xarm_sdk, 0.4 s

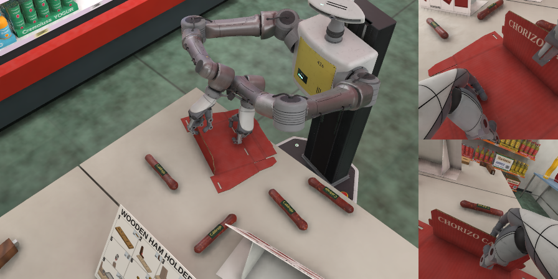R 612 -31 89, 1 26 -97, 99 -15 -3, 0, tips 19 47 121, 17 79 123, 6 47 79, -11 43 71. L 487 -22 14, 24 -42 -88, -29 -89 35, 26, tips 15 -20 122, 17 -79 122, 7 -47 80, -11 -44 72. Base. Camera 1235 1050 1512, -33 -55 -76, -86 51 0
right.set_servo_cartesian([611.6, -30.7, 88.9, -178.4, -14.9, 81.2])
right.set_gripper_position(1)
right.move_thumb(19.1, 46.9, 121.4)
right.move_index(16.8, 79.3, 123.1)
right.move_middle(6.3, 47.1, 79.4)
right.move_ring(-10.8, 43.1, 70.7)
left.set_servo_cartesian([487.3, -22.3, 14.3, 158.4, -19.7, -10.1])
left.set_gripper_position(217)
left.move_thumb(14.7, -20.4, 122.4)
left.move_index(17.0, -79.2, 121.7)
left.move_middle(6.5, -46.9, 80.1)
left.move_ring(-10.6, -43.5, 71.6)
base.move(0.0, 0.0, 0.0)

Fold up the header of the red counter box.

right.set_servo_cartesian([611.7, -30.1, 84.6, -178.0, -14.9, 81.1])
right.set_gripper_position(0)
right.move_thumb(21.8, 69.6, 111.4)
right.move_index(21.1, 52.6, 114.2)
right.move_middle(6.4, 47.3, 73.8)
right.move_ring(-10.8, 43.2, 65.5)
left.set_servo_cartesian([488.8, -22.8, 2.8, 156.6, -19.4, -9.6])
left.set_gripper_position(315)
left.move_thumb(14.3, -20.8, 122.9)
left.move_index(11.9, -103.1, 125.0)
left.move_middle(6.6, -47.0, 80.2)
left.move_ring(-10.6, -43.7, 71.1)
